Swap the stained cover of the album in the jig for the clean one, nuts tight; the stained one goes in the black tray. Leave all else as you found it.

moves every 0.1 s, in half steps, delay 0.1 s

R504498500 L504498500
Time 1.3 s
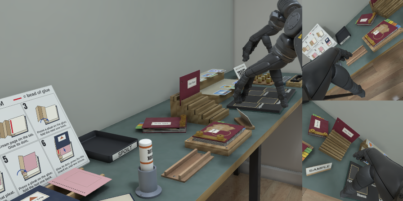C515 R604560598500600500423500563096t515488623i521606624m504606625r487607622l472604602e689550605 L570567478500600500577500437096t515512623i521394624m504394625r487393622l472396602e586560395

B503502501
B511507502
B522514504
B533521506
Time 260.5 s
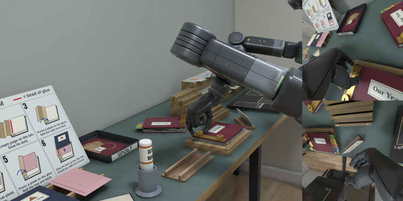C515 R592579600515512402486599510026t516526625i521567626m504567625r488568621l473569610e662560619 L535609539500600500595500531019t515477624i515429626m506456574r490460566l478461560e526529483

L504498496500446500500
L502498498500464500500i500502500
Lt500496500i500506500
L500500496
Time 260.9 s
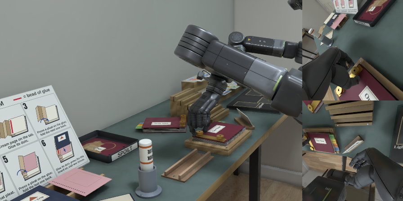C515 R592579600515512402486599510026t516526625i521567626m504567625r488568621l473569610e662560619 L536609539500600500582500557017t515476624i515431626m506456574r490460566l478461560e529530487

L502498496500508500500t500496501i500506500
L502498498500518500500t500497501e499490492
L500498498500538500500t500496500
L500498496500560500500t500496498i500506498l501500499
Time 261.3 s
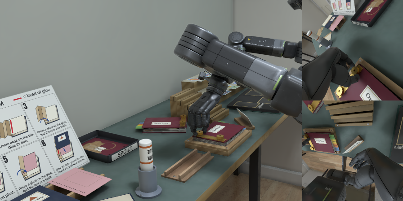C515 R592578600515512402486598510026t516526625i521567626m504567625r488568621l473569610e662559619 L536609539500600500590500544011t515472625i515435626m506456574r490460566l478461560e528529485

L500498496502580500500t500497499i500502499l501500500e483486453
L500496498502594500500
L500496498500600500500t500496499i501505499e472490424
L500496498500604500500t500488497i502513496m500500498r500499498l500500498
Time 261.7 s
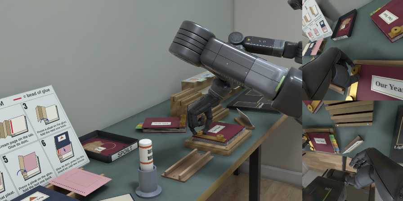C515 R592579600515512402486599510026t516526625i521567626m504567625r488568621l473569610e662560619 L536609539500600500598499478010t516471624i515436625m506456574r490460566l479461560e523526472

L500498498502604500500t501480494i503521493m500500497r500500497e469510404
L500498498502606500500t501479493i503521492m500500497r500500497l501500497
L500496496502598500500t502481494i504520493m500500497r500500497e484516415
L500498496500590500500t501483494i503517494m500500497r500500497l501500497e493506434
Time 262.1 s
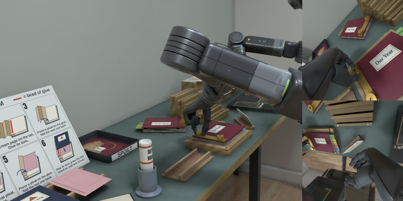C515 R592579600515512402486599510026t516526625i521567626m504567625r488568621l473569610e662560619 L536609538500600500554500416008t516470624i515437625m506456571r490460562l479461557e517528452

L500498498500580500500t501484495i502516495m500500497r500500497e503490458
L500498498502570500500t501486496i501515495m500500497r500500497l500500498
L500496498502558500500m500500497r500500497l500500498
L500496500500556500500t501487497i502514496m500500497l500500498e487528485
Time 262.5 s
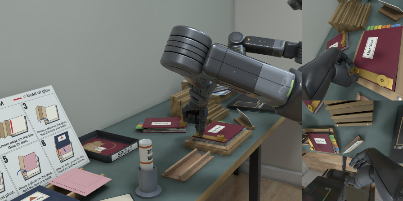C515 R592579600515512402486599510026t516526625i521567626m504567625r488568621l473569610e662560619 L536609538500600500504500400008t516470624i515437625m506456567r491460559l479461554e518527445

L498498500500556500500t501488497i502513496m500500497r499499498l500499498
L500498498500560500500t501488497i502512497m500500497
L502498496502562500500t500491497i501510497m500499498l500499499
L502498498502566500500t500492498i501508498r500498499l500499499
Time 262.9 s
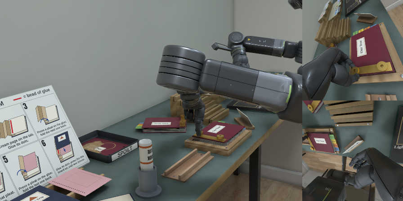C515 R592579600515512402486599510026t516526625i521567626m504567625r488568621l473569610e662560619 L535609539500600500462500408009t516471624i515437626m506456563r490459557l479460552e513540443

L500498498500580500500t500494498i501506498
L502498498500594500500t500495499m500500502r500499501l500499501e490556555
L502498498500600500500l500500501
L502498498500606500500t500491498i502510498e505530590
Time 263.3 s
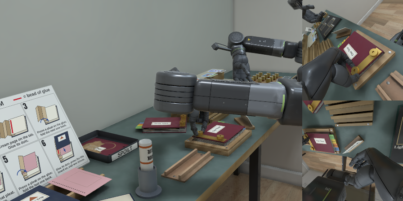C515 R592579600515512402486599510026t516526625i521567626m504567625r488568621l473569610e662560619 L536609539500600500413500451010t516471624i515436625m506455564r490458557l478459552e511553453

L502498498500606502500t500486496i502514496r500499500
L502498498500606502500t500486496i502515495m500500499r500499499l500500499e521508597
L502498498500604502500t500488497i502513496l500499499
L500498496500606502500t500490497i502511497r500500499e533496590
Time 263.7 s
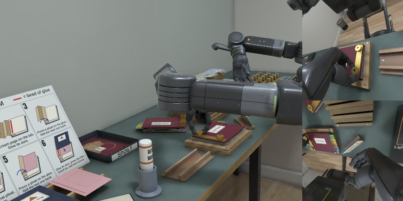C515 R592579600515512402486599510026t516526625i521567626m504567625r488568621l473569610e662560619 L536609539501600501404500527009t516471624i515437625m506455564r490457557l478459551e515556473

L500498496500606502500t500490497i502510497m500500499
L500498496500606504500t500491498i501509498e535478572
L500498496498604504500t500492498i501508498e536458557
L500496496498604504500e533458546
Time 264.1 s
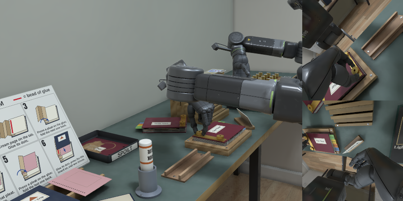C515 R592579600515512402486599510026t516526625i521567626m504567625r488568621l473569610e662560619 L536609539501600501452500587010t516471624i515437626m506455563r490457556l478458551e522551487

L500498496500590502500t500494498i501507498
L500496496500574502500i501506498m500500501r500500501l501501501e513484515
L500498496500552500500t499495499i500505499m500500502e511478509
L500498498500530500500t500492498i501507498m500501503r500501502l501501502e513472511
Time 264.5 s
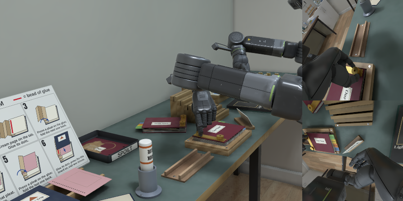C515 R592579600515512402486599510026t516526625i521567626m504567625r488568621l473569610e662560619 L536609539500600500505500600010t516471624i515437626m507455564r490457557l478459552e525546491

L500496498500514500500t500488497i501511497m500500501r500500501l500500501
Li502512496m500500499r500500499l500499499
hold
Li502511497m500499499r499499498
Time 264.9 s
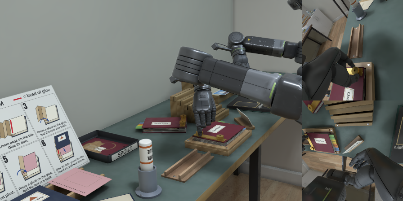C515 R592579600515512402486599510026t516526625i521567626m504567625r488568621l473569610e662560619 L536609539500600500512500599009t516471624i515437625m507456564r490458557l478458552e526544491

Lt500491498i501509498
L500498498500498502500t500496499i500503499m500501500r500500501
L500498498500496502500t500501500i500500499m500501501
L502498498500490500500t500501500i500499500
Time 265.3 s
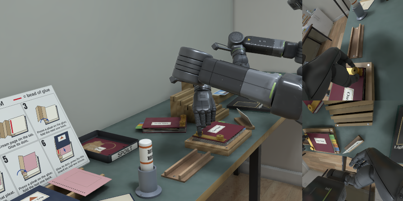C515 R592579600515512402486599510026t516526625i521567626m504567625r488568621l473569610e662560619 L536609539500600500510500599011t515472624i515436625m507456564r490457557l478458551e526544491

L502496496502480500500t500502500i500499500
L500496496502458500500t500502500i500498500e496508498
L500498498500436500500t500505500i500495500m500500501r500501501l500501501
L500500498500416500500i500495500m500499504r500500502l500500503e489512489
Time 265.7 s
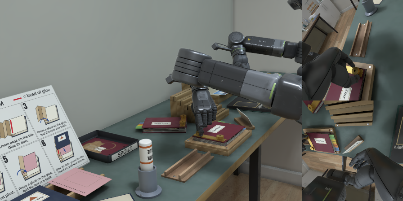C515 R592579600515512402486599510026t516526625i521567626m504567625r488568621l473569610e662560619 L536609539499600500480500598015t515475624i515433625m507456565r490458558l478459552e525545490

L500500498502402500500m500500506r500503504l501502505
L498496498502396500500t500501500m500500506r500503504l500501503e473510456
L498498496502396498500i500499500m500501505r500502504l501502503
L500498496500396498500l501501503e469500432
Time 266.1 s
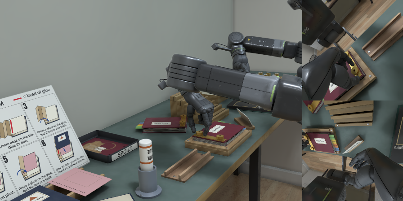C515 R592579600515512402486599510026t516526625i521567626m504567625r488568621l473569610e662560619 L535609539499600500418499558020t515477624i515429625m507456572r490461563l478460556e519548481

L502498496500394498500r500500502
L502496498502396500500m499500501r500500502l500500502e474488414
L502496496502396500500r500499501
L500496496502396500500m500500501r500499501e487474411
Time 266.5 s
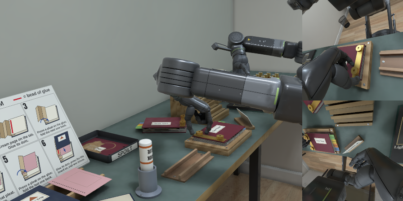C515 R592578600515512402486599510026t516526625i521567626m504567625r488568621l473569610e662560619 L536609539500600500402500482020t515478624i515429625m506457573r490460565l479461559e514545463

L500500496502398500500
L500498498502396502500e502464424
L502498498502396500500
L504496498502404500500e532410478
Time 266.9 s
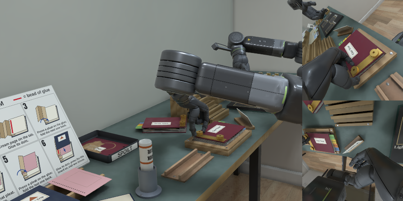C515 R592579600515512402486599510026t516526625i521567626m504567625r488568621l473569610e662560619 L535609539500600500443500418020t515478624i515429625m506457574r490460566l479461560e514536447

L504496500500414500500
L504496500500428500500
L500498498502450500500e570402553
L498496496502468500500e540452531
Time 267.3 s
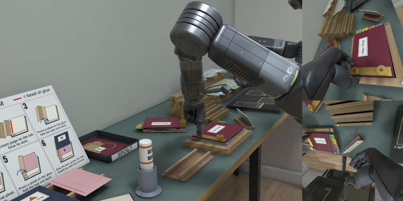C515 R592579600515512402486599510026t516526625i521567626m504567625r488568621l473569610e662560619 L536609539499600500492500400020t515478624i515429625m506457574r490460566l479461560e528511455

L500498496500476498500e517482513
L500498496500476500500e509492507
L502500498500476500500
L502496502500476500500
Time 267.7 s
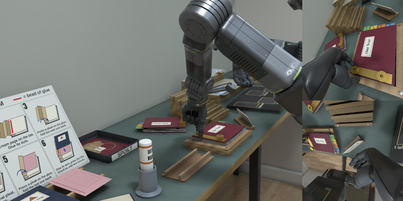C515 R592579600515512402486599510026t516526625i521567626m504567625r488568621l473569610e662560619 L536609538500600500510500400020t515478624i515429625m506457574r490460566l479461560e530509455

L500498500500476500500e473532484
L500498498502476500500
L500500496500460500500
L500498498500432500500e494514527
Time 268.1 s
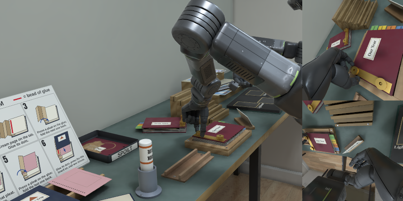C515 R592579600515512402486599510026t516526625i521567626m504567625r488568621l473569610e662560619 L535609538500600500532500405020t515478624i515429625m506457574r490460566l479461560e525515453

L502498500500408500500e494518549
L502498500500398500500
L502498498500396500500
L502498498500396502500e521512591
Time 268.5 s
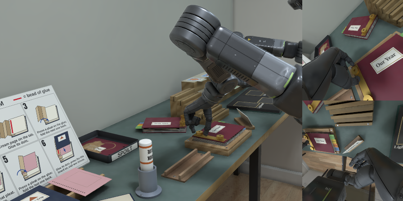C515 R592579600515512402486599510026t516526625i521567626m504567625r488568621l473569610e662560619 L536609539501600500581500442020t515478624i515429625m506457574r490460566l479461560e525518462

L502498498500394500500e498548576
L502500496500394498500e487574569
L500502494498400498500
L500500496498416500500
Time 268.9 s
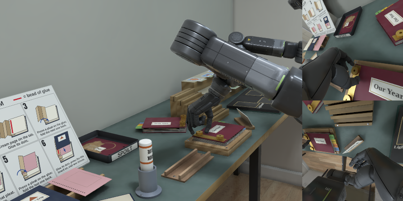C515 R592579600515512402486599510026t516526625i521567626m504567625r488568621l473569610e662560619 L535609539500600501597499525020t515478624i515429625m506457574r490460566l479461560e526528482

L502498498498436500500e521508543
L502498498500458500500
L502498496500478500500t500496500i500505500
L500498496500494500500t500495500
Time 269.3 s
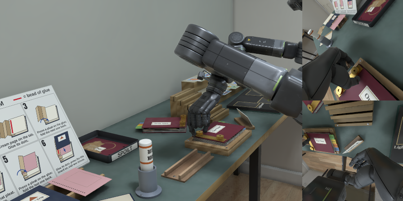C515 R592579600515512402486599510026t516526625i521567626m504567625r488568621l473569610e662560619 L536609539500600500583500556019t515477624i515429625m506457574r490460566l479461560e529530487

L500500496500506500500t500495500i500505500
L502498496500514500500t500496500i500505500
L502498498500528500500t500499500i500502500
L500498498500550500500t501487497i502514496m500500499r500500499l500500499
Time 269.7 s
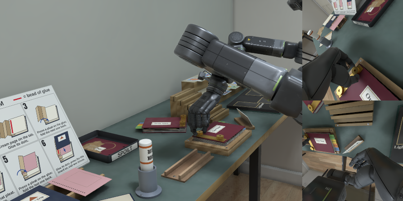C515 R592579600515512402486599510026t516526625i521567626m504567625r488568621l473569610e662560619 L536609538500600500588500547011t515472624i515435626m506457574r490460566l479461560e528529486

L500498498502572500500t502475491i504525490m500500497r500500497l501500497e487482461
L500498498502590500500t503473489i505527488
L500496498500600500500t502476491i504524490m500500497r500500497l501499497
L500496498500604500500t502477492i504523491m500500497r500500497e470498416
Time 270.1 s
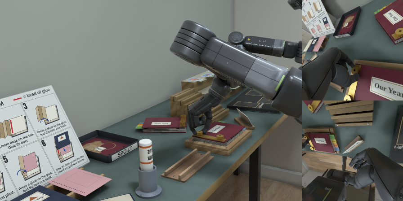C515 R592579600515512402486599510026t516526625i521567626m504567625r488568621l473569610e662560619 L536609539500600500599500486007t516469624i515437625m507457571r490460563l479461556e524527474

L500496498500604500500t501479493i504522492m500500497r500500497l500500498
L500496498500604500500t501482494i503519494m500500497r500500497l500500498e473510404
L500498496502600500500t501485495i503516495m500500497l500500498
L500498496502592500500t500487496i502514496m500500497r500499497l500499498e486514423
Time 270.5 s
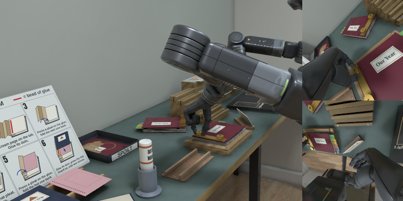C515 R592578600515512402486599510026t516526625i521567626m504567625r488568621l473569610e662560619 L535609539500600500560500420008t516469624i515437625m507456567r490460559l479460554e518528454

L500498498500584500500t500490497i502511496m500500497l500499498e500494450
L500498498500574500500t500492498i502510497
L500498498500562498500m500499498r499499499l500499499
L500496500502556498500t501488497i502513496
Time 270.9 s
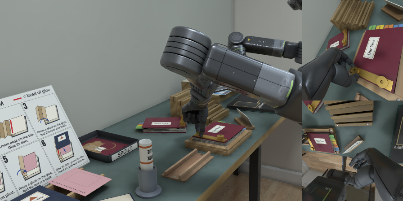C515 R592579600515512402486599510026t516526625i521567626m504567625r488568621l473569610e662560619 L536609538500600499508499400009t515470624i516436625m507456564r490459557l478459552e518528446

L500496500502556500500t501484495i502517494r499498499e481548485
Re496498500 L500498500502560502500t501483495e468588480
L500498498500562500500e469604488
L500498496500564500500i503516495e476602502
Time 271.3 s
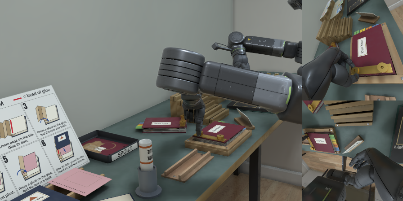C515 R592579600515512402486599510026t516526625i521567626m504567625r488568621l473569610e662560619 L535609539500600500466500406009t515470624i515437625m507455563r490457556l478458551e512543442

L502498496500578500500e484592525
L502498498500594500500
L502498498502604500500t501485495i502516495
L502498498502606502500t501486496i502515495e507524590
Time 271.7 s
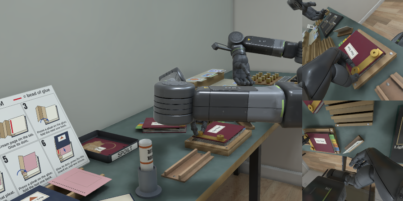C515 R592579600515512402486599510026t516526625i521567626m504567625r488568621l473569610e662560619 L535609539500600500415500447008t515470624i516437625m507455563r490457556l478458551e510559452

L502498498500604502500t501487496i502514496
L502498498500606502500e519498601
L502498498500608500500t501488497i502513496e527488600
L502496498498606502500t501488497i501512496
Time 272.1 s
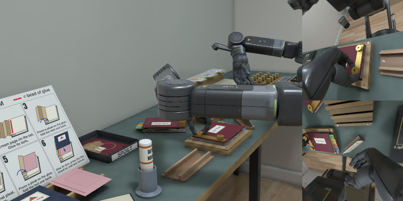C515 R592579600515512402486599510026t516526625i521567626m504567625r488568621l473569610e662560619 L536609539501600501403501523009t516470624i516437625m507455563r490457556l478458551e514559472

L502496498500606504500t500489497e534482584
L502498496500606504500t500489497i501511497e535456572
L498496496500606504500e537446561
L498496496500604504500e534452548
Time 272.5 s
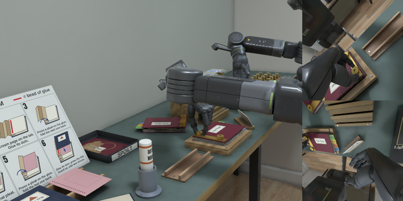C515 R592579600515512402486599510026t516526625i521567626m504567625r488568621l473569610e662560619 L536609539501600501448500585009t516470624i515437625m507456563r490457556l478458551e521552487

L500498496498594502500t500490497i502510497m500499500e529458534
L500498496498578502500t500491497
L500496496500556502500t500491498i502509498
L500496496500534500500t500490497i501510497e506488504
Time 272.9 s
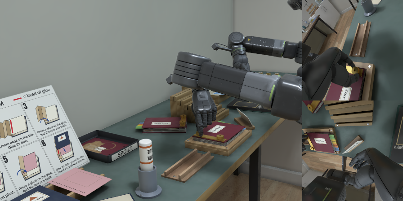C515 R592579600515512402486599510026t516526625i521567626m504567625r488568621l473569610e662560619 L536609539500600500504500600010t516471624i516437625m507455563r490457556l478458551e525546491

L500496496500518500500t500487496i502512496
L500498498t500488497i502511497
L500498498
Lt500487496i501512496
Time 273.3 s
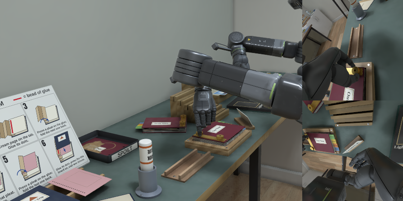C515 R592579600515512402486599510026t516526625i521567626m504567625r488568621l473569610e662560619 L536609539500600500512500599009t516470624i516436626m507455563r490457556l478458551e526545491

Lt500489497i501511497
L500496496500498500500t500495499i501505499
L500496496500496500500t500501500i501500500
L500498498500490500500t500501500i500499500
L500498498502482500500t500501500i500498500
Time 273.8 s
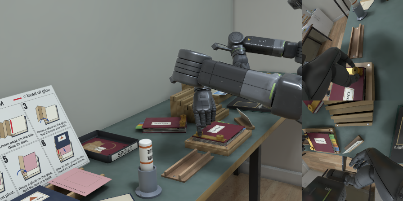C515 R592579600515512402486599510026t516526625i521567626m504567625r488568621l473569610e662560619 L536609539500600500510500600012t516472624i516435626m507455563r490457556l478458551e526545491

L500498498502464500500t500502500i500498500
L500498498500442500500t500504500i500497500
L500498498500420500500t500505500i500495500m500501505r500500503l500501502e489514489
L500498498500406500500m500502507r500501504l501502506
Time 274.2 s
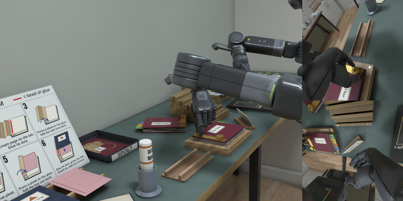C515 R592579600515512402486599510026t516526625i521567626m504567625r488568621l473569610e662560619 L536609539500600500475500597016t516475624i516432626m507455563r490457556l478458551e524548489

L500498496500398500500m500502508r500502507l500501504e475510460
L500498496502398500500i499500500m499500506
L500498496502396500500t499500500r500500503l500500502e469500432
L502498496502394498500m500500502r500500502
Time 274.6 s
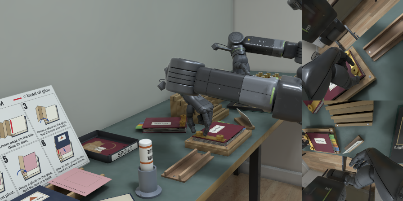C515 R592579600515512402486599510026t516526625i521567626m504567625r488568621l473569610e662560619 L536609539499600500421499561019t516477624i515429626m507457572r490459563l478460556e519549482

L502496496502396500500r500500502e472492416
L500498498500396500500m500500501l501500501e479482411
L500498498500396500500r500501501l501500501
L502498496502396500500e493468410
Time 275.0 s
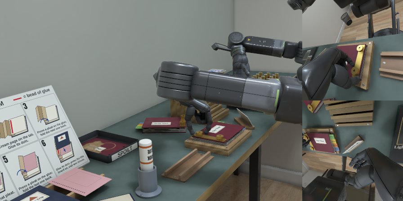C515 R592578600515512402486599510026t516526625i521567626m504567625r488568621l473569610e662559619 L535609539499600499403499477019t515477624i515429626m506457574r490459565l478460558e513546459

L502500496502408500500l500501501
L502496498502424500500
L502496498502446500500e508464469
L502498498502466500500t500499500i500503500
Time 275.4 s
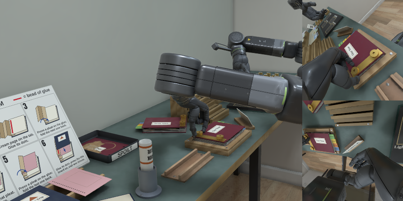C515 R592579600515512402486599510026t516526625i521567626m504567625r488568621l473569610e662560619 L536609539500600500436500423019t515477624i515429626m506457574r490460566l478461559e514538448

L500498498502484500500t500495500i500507500
L500500496500498500500i500507499
L500498498500510502500t500495500i500506499
L500498498500518502500t500496500
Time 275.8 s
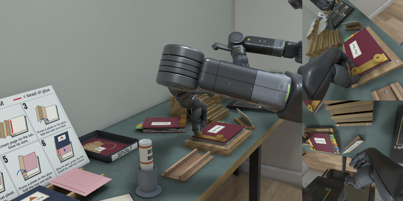C515 R592579600515512402486599510026t516526625i521567626m504567625r488568621l473569610e662560619 L535609539500600500443500418012t515473624i515435626m506457574r490460566l478461559e514537447

L502498498500536500500t501495499i501507499e493524519
L502498498500558500500t502481494i504520493m500500497r500499498l501499498
L500500498500576500500t503469487i506531485r500500497
L500498498500586500500t502472489i505528487m500500497r500500497l501499497e499536568
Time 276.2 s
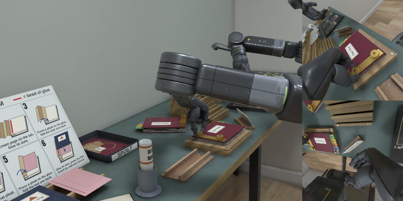C515 R592579600515512402486599510026t516526625i521567626m504567625r488568621l473569610e662560619 L535609539500600500419500441008t516470624i516437625m506456572r490460565l479461558e512545454

L502498498500590500500t501474490i504527489m500500497r500500497
L502498498500590500500t501476491i505525490m500500497r500500497l500500498e514516583
L502498498500590500500t500478492i504523491m500500497r500500497l500500498
L502498498500590502500t500481494i504520493m500500497r500500497l500500498
